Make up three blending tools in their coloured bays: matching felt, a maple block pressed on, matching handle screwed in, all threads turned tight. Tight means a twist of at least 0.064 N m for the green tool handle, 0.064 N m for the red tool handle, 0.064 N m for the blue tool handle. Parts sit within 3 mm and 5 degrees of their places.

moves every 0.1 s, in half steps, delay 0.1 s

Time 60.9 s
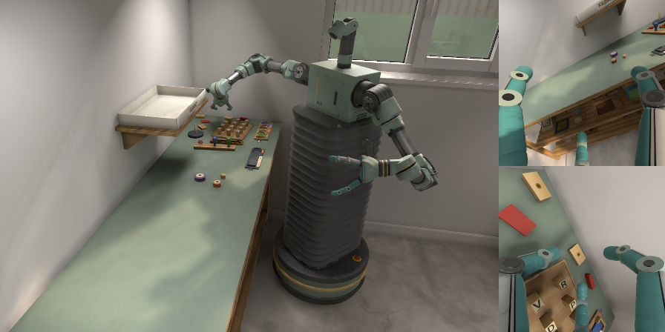C529 R465688785501564577587461531069t500457645i537521645m463521645e518622775 L583658534403518519518496598142t500582647i571459647m429459647e682682567

B477473545
B470465557
B468462562
B469464560
B474469551
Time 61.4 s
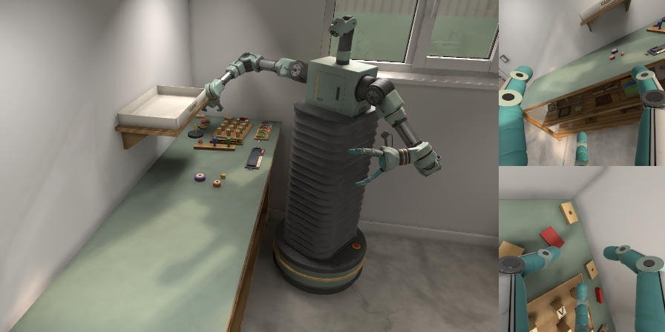C529 R448688777487565575580462546069t500457645i537521645m463521645e503621777 L609658552402517501500496600142t500582647i571459647m429459647e698682598

B482479536
B492490517
hold
hold
hold
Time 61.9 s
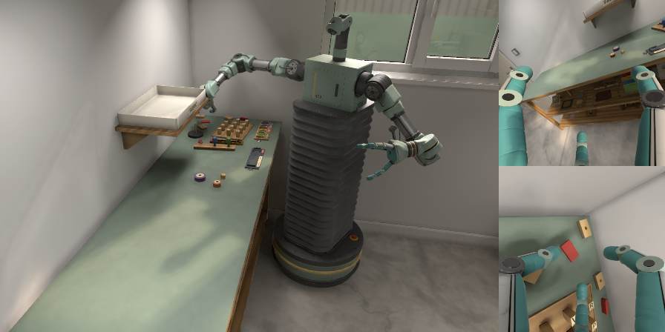C529 R439688771481564574576462553069t500457645i537521645m463521645e492622776 L619658561402518492492496600142t500582647i571459647m429459647e705682619

hold
hold
hold
hold
hold
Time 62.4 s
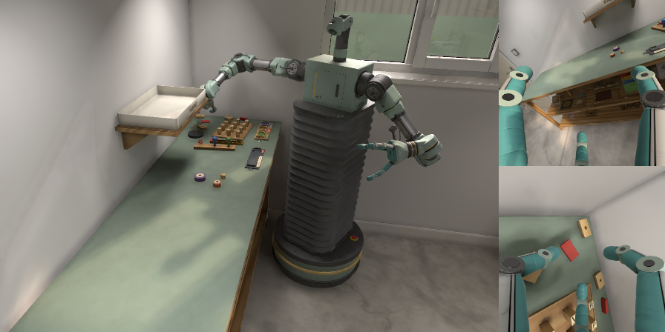C529 R439688771481564574576462553069t500457645i537521645m463521645e493622776 L619658561402518493492496600142t500582647i571459647m429459647e706682619

hold
hold
hold
R502498505498504504500
R500498506497508507500
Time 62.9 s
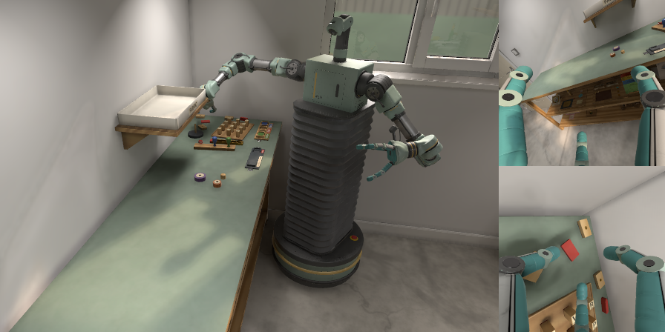C529 R439688771481564574576462553069t500457645i537521645m463521645e492622776 L619658561402518493492496600142t500582647i571459647m429459647e705682619

R497500512497514514500
R496502516497518518500
R496502520495524524500
R495502524493530527500
R494502526492532529500
